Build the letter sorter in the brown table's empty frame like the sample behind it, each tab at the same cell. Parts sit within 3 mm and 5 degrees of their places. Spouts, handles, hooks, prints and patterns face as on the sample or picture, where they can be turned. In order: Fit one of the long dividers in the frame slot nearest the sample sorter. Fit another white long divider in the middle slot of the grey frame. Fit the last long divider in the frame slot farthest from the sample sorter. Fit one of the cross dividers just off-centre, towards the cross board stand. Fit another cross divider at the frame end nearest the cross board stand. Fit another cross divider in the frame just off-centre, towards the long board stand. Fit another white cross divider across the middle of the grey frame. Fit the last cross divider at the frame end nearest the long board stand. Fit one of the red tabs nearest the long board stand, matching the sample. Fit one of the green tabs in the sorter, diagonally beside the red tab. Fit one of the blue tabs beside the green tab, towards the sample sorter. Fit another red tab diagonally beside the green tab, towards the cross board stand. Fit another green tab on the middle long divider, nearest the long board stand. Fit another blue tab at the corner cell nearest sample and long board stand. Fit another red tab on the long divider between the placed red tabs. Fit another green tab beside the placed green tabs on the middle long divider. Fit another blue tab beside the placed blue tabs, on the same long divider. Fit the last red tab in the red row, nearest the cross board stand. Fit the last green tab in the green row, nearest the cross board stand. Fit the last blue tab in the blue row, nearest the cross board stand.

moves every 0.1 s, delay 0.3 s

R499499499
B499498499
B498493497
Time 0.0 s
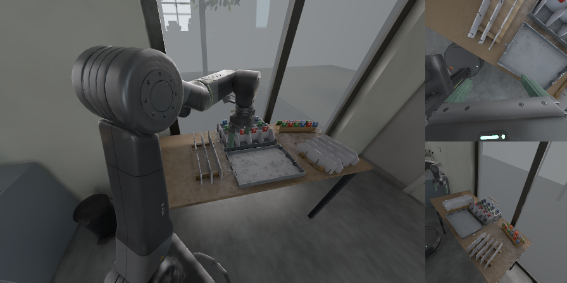C538 R524594372500600500566500575110e468516300 E451538

R500500500 B495486494
B492478491
B490471489
B488464486
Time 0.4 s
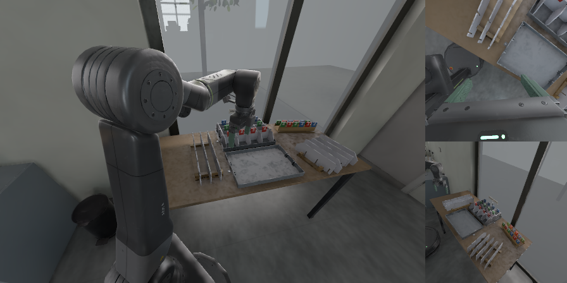C538 R524593372500600500566500575110e468516300 E451538

B485459483
B483453481
B482449479
B480444477
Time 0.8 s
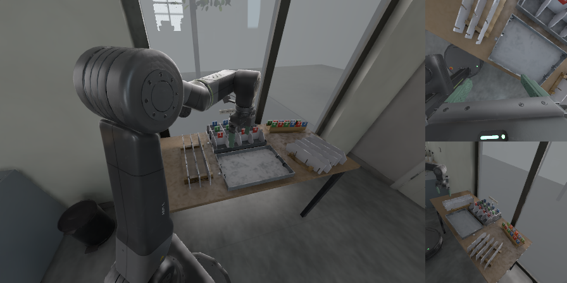C538 R524594372500600500566500575110e467516299 E451538

B478441476
B477437475
B476435473
B476434472
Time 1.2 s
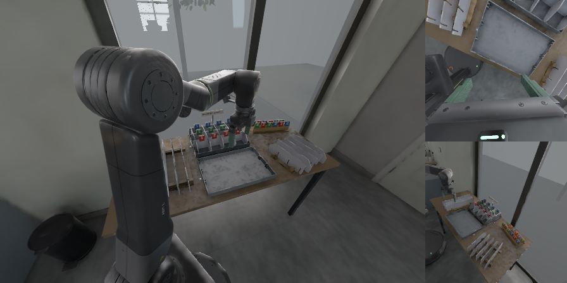C538 R524594372500600500566500575110e466516298 E451538

B475433473
B475433473
B476434473
B477436473
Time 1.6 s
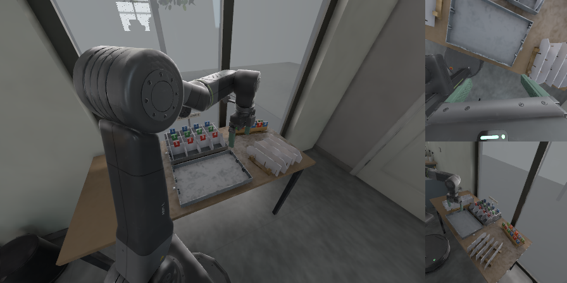C538 R524594372500600500566500575110e465516298 E451538

B477438475
B478441476
B480444477
B482449479
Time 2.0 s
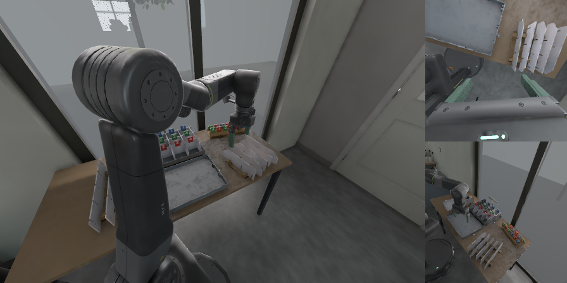C538 R524594372500600500566500575110e465516298 E451538

B484454481
B486460484
B488466486
B490472489
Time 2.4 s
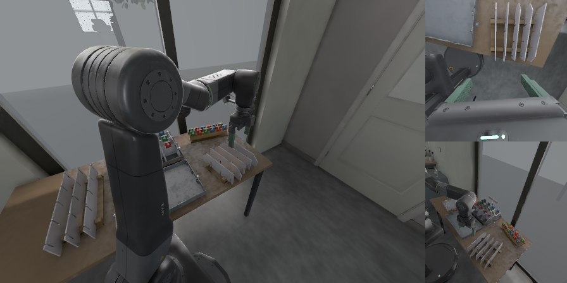C538 R524594371500600500566500575110e465516298 E451538

B493479491
B495486494
B498494497
hold
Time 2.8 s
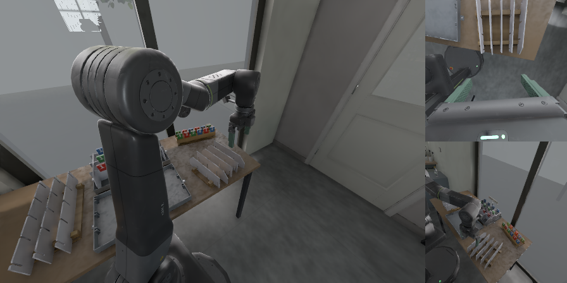C538 R524594371500600500566500575110e467516299 E451538

hold
hold
hold
hold
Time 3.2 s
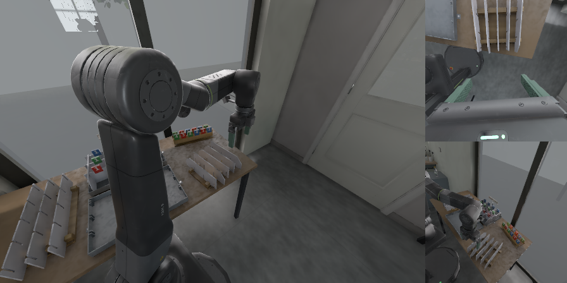C538 R524593371500600500566500575110e468516299 E451538

hold
R491502498500500500460
R482504496500501500460
R467507494500501500460
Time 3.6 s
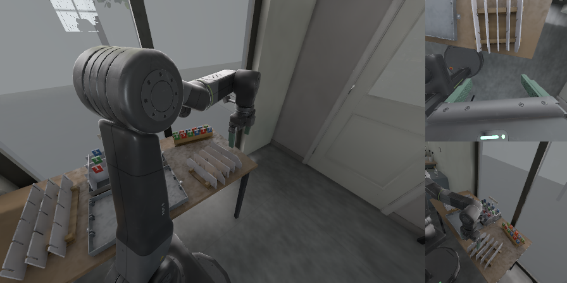C538 R524594372500600500566500575110e469516300 E451538

R456511492500502500500
R449513490500502500460
R447514490500502500460
R446514490500502500463
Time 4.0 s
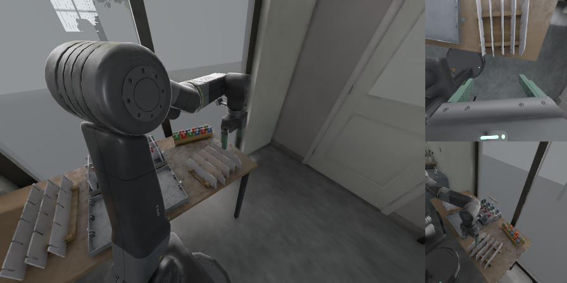C538 R514596370500600500567500574091e465515296 E451538

R446514490500502500500
R447514490500502501500
R447514490500502501500
R446514490
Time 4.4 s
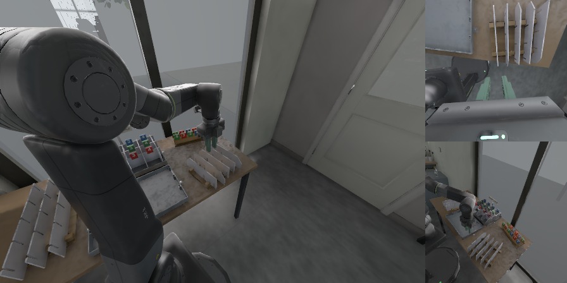C538 R491603366500600500569500572025e457512288 E451538

R446514491501502500500
R447513491
R447514490500502501500
R446514490500502501500
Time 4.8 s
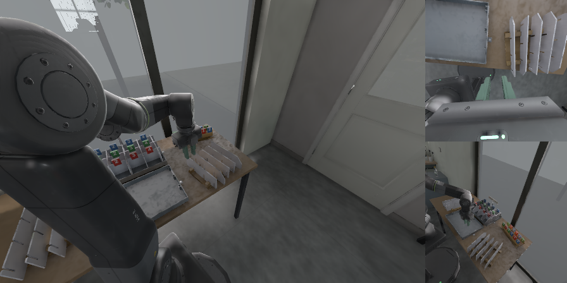C538 R468609362500600500571500570025e452511281 E451538

R446514491500502501500
R447514491500502501500
R447514491500502501500
R446514490500502501500
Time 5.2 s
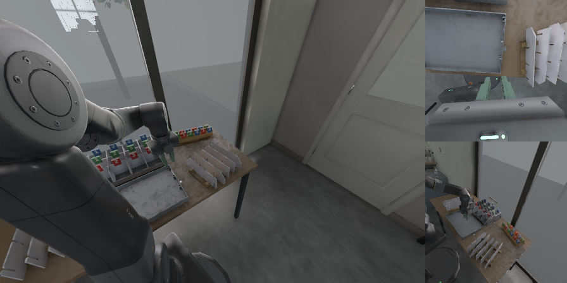C538 R445615358501600500573499568025e450510278 E451538

R446514491500502501500
R446514491500502501500
R446514491500502501500
R446514491500502501500
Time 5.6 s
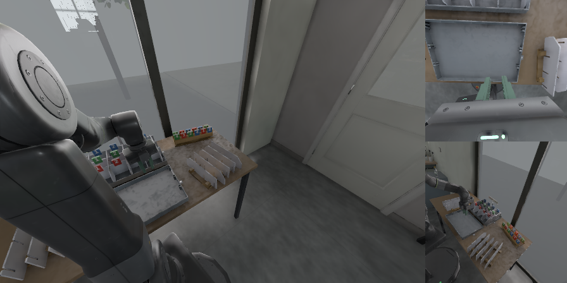C538 R422622354501600500575500566025e445511280 E451538

R447514491500502501500
R447514491500502501500
R446514491500502501500
R446515491500502501500
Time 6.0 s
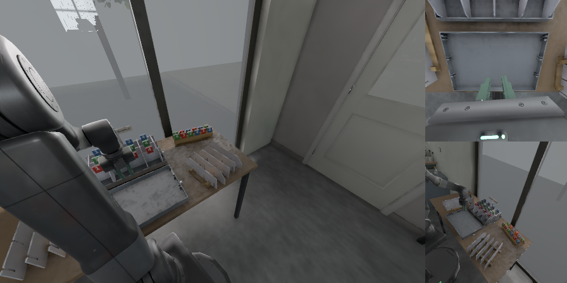C538 R399628349500600500577500563025e437513285 E451538

R446514492500502501500
R447514492500502500500
R447514491500502500500
R447514491500502501500
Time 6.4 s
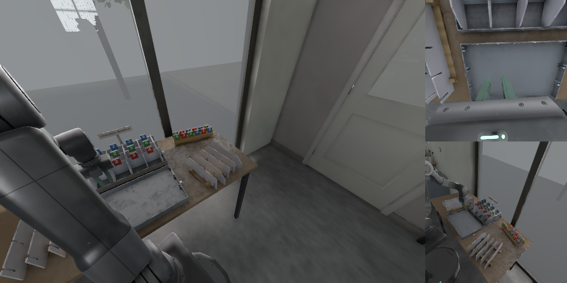C538 R376635345500600500579500561025e424516290 E451538

R448514491500502501500
R451513492500502501500
R457511493500502501500
R471508495
